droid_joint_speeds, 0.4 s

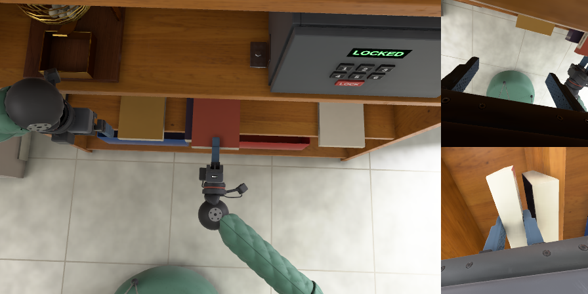R joints 9 39 -43 119 129 51 -8, 708 -187 570, 100 0 -1, -1 0 -100, 28. L joints 82 42 -78 116 87 -99 73, 680 113 791, 0 0 -100, 0 -100 0, 110. Torso joints 431. Camera 520 -206 1550, 18 1 -98, 3 -100 0

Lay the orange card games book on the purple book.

[0.02, -0.08, -0.04, 0.00, -0.02, 0.04, -0.06, 1.00, 0.00, 0.00, 0.00, 0.00, 0.00, 0.00, 0.00, 0.00, 0.000]
